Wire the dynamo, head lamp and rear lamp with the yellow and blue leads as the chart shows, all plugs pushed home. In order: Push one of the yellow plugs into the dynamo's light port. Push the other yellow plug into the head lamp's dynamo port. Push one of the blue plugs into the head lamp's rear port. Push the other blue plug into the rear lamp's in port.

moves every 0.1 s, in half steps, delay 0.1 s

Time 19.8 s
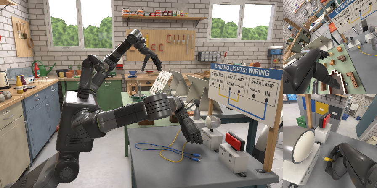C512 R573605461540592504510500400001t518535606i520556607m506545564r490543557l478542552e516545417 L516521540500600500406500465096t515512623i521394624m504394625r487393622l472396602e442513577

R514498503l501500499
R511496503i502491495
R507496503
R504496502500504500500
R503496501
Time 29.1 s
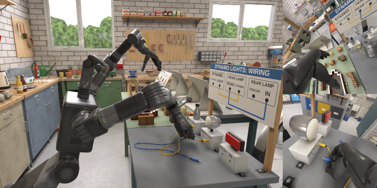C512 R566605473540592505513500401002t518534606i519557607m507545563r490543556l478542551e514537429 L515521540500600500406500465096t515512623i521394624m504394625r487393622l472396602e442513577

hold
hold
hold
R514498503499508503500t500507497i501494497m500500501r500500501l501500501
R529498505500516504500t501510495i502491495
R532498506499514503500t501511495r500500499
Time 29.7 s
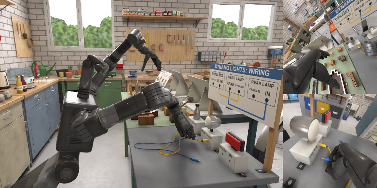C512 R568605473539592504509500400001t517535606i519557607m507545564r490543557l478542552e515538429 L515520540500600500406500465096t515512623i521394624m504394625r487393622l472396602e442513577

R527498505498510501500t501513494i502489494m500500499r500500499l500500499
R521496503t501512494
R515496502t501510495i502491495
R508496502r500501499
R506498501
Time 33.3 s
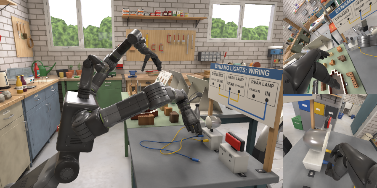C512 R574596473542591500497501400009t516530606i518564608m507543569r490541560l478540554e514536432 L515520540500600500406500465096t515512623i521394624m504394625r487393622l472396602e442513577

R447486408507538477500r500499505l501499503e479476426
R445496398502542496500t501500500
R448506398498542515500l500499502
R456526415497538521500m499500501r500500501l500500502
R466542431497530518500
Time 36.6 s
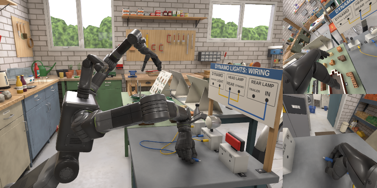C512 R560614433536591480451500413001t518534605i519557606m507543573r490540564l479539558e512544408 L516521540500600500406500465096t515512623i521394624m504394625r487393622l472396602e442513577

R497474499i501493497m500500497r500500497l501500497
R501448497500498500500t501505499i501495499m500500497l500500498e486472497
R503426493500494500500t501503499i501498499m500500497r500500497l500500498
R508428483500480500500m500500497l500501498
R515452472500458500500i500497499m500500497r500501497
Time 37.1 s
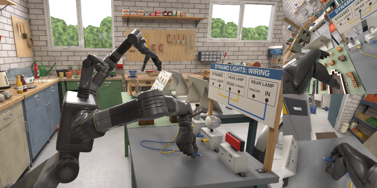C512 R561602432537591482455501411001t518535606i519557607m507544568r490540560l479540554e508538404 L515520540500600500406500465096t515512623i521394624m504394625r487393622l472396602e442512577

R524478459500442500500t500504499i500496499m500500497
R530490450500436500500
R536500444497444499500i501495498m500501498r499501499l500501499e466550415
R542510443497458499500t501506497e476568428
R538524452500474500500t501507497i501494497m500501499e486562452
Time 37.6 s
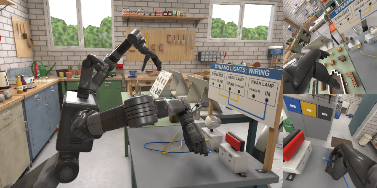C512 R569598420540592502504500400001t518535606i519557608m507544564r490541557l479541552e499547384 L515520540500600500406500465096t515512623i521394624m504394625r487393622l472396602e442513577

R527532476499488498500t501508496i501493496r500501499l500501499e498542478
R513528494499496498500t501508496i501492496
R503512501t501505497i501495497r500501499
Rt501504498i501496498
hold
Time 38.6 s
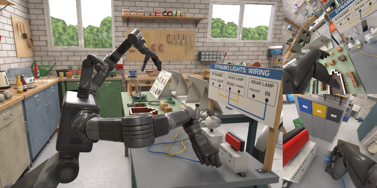C512 R575605415540592505513500401001t518535606i519557608m507545563r490543556l478542551e499552381 L516521540500600500406500465096t515512623i521394624m504394625r487393622l472396602e442513578

hold
R498496504
hold
hold
hold
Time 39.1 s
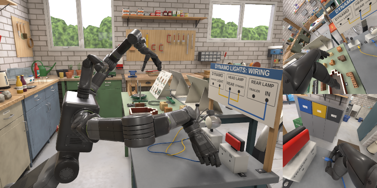C512 R575605415540592505513500401001t518535606i519557608m507545563r490543556l478542552e499552381 L516521540500600500406500465096t515512623i521394624m504394625r487393622l472396602e442513578

R508498502t501507497i501494497m500500501r500500501l501499500
R521498503t501510495i501491495
R526498507
R525496506500502500500t501510495i502490495m500500499r500501499l500500499
R519496504
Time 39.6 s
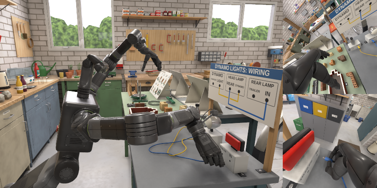C512 R579605416540592505513500401000t518535606i518556608m507545564r490543557l478541552e501552384 L516521540500600500406500465096t515512623i521394624m504394625r487393622l472396602e442513578

R517496504500500500500
R514496503
R508496502
R507496503
R505496504
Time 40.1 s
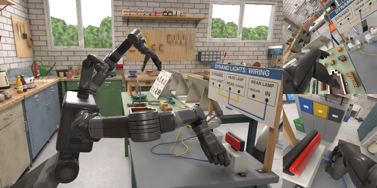C512 R584605417539592505512500401000t518535606i519556608m507545563r490543556l478541551e504551388 L516521540500600500406500465096t515512623i521394624m504394625r487393622l472396602e442513578

R504496502500502500500
R504496502500506500500
R505496504500506500500t502513494i503489493
R505496504500506500500t502515492i503487491
R505496504499506498500t503517491i504485490
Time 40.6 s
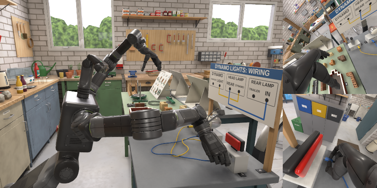C512 R585605417539592503508500400000t517535606i518556608m507545563r490543556l478541551e505551390 L515520540500600500406500465096t515512623i521394624m504394625r487393622l472396602e442513578

R507496503499506498500t503519489i504483488
R507496503500506500500t504520487i505481486
R507496503t504521486i505480485
R508496502500504500500t504521487
R509496504
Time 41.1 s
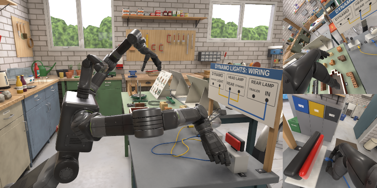C512 R586605418539592501503500400000t517536606i519556608m507545563r490543556l478541551e507551392 L515520540500600500406500465096t515512623i521394624m504394625r487393622l472396602e442513577

R511496503501502497500
R511494503
R511494503
R513496501
R514496503
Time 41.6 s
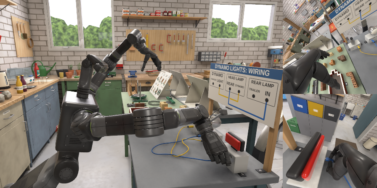C512 R587605418540592501503500400000t515536606i519556608m507545563r490543556l478541551e508551393 L515520540500600500406500465096t515512623i521394624m504394625r487393622l472396602e442513577

R509496504
R509496504
R511496503
hold
hold
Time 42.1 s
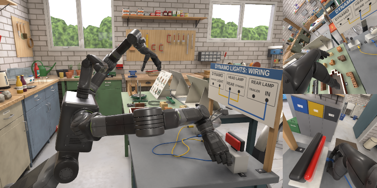C512 R587605418539592501503500400000t515536606i518557608m507545563r490543556l478541551e508551394 L515520540500600500406500465096t515512623i521394624m504394625r487393622l472396602e442513577

R507496503500500500500t504516491i503484490
R504496502t501506497i501494497
R503496501t500499500i499500500
R501496502t500498500i499501500
R498498501t501498501i500502500
R494494502t501497501i500502500
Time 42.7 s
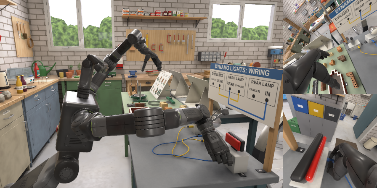C512 R588605418539592501503500400002t514535605i518558608m507545563r490543556l478541551e508551394 L516521540500600500406500465096t515512623i521394624m504394625r487393622l472396602e442513578

R487474499t501495500i500505499m500500502r500499501l500499501
R477452498t501496500i499505499m500499506r500500503l501498503
R462438496t502499500r500499504l501499505e478478481
R448434493i500501500m500500506r500497505e470478471
R430436490m500500506r500498506l500500502e462480462
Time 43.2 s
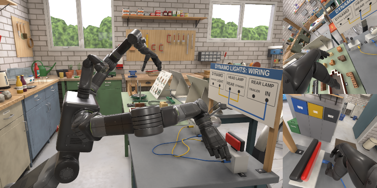C512 R583596417540592501503500400009t516530606i518564607m507544568r490543559l478540554e505548390 L516520540500600500406500465096t515512623i521394624m504394625r487393622l472396602e442513578

R416440487t501500500r500500503l500500502e458490456
R413444486r500501503
R420450489r500500502l500500502
R436458493
R454468494l500500502
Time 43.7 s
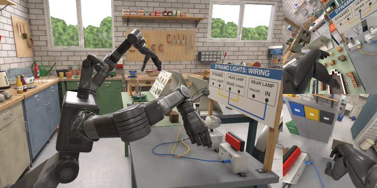C512 R563581414540592501503500400008t517531606i518564607m507544574r490541565l478540557e493546379 L515520540500600500406500465096t515512623i521394624m504394625r487393622l472396602e442513578

R475484497e489494493
Rl501500501
hold
R498496501l501499501
hold
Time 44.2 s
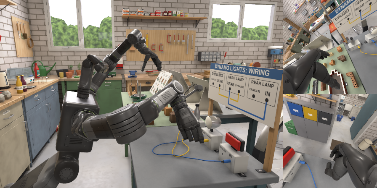C512 R557577413539592501503500400008t517531606i518564607m507544574r490541566l479540559e490545377 L516521540500600500406500465096t515512623i521394624m504394625r487393622l472396602e442513578

hold
hold
hold
hold
hold
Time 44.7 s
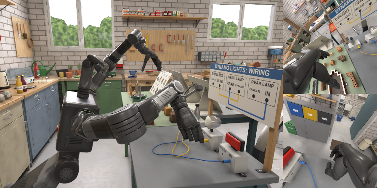C512 R557577413539592501503500400008t517531606i518564607m507544574r490541566l479539560e491545377 L516521540500600500406500465096t515512623i521394624m504394625r487393622l472396602e442513578

hold
hold
hold
hold
hold
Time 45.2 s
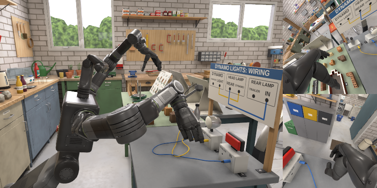C512 R557577413539592501503500400008t517531606i518564607m507544574r490541566l479539560e491545377 L516521540500600500406500465096t515512623i521394624m504394625r487393622l472396602e442513578

done
